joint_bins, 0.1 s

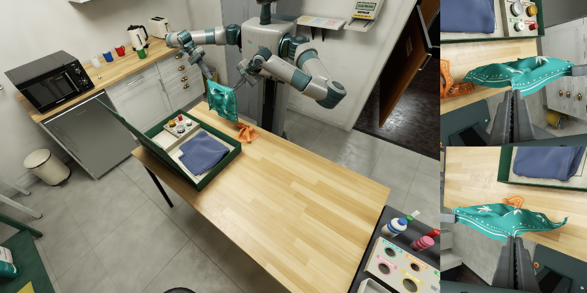R joints 87 57 -66 129 -67 70 -107, 455 -124 339, 0 62 -78, 0 -78 -62, 2. L joints 82 49 -60 130 -73 73 -99, 455 82 339, 0 -63 -78, 0 -78 63, 2. Torso joints 743. Base. Camera 1236 740 978, -45 -50 -74, -66 75 -11

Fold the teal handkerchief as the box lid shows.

128 127 128 128 127 128 128 1 127 129 128 128 129 128 127 0 128 128 128 128
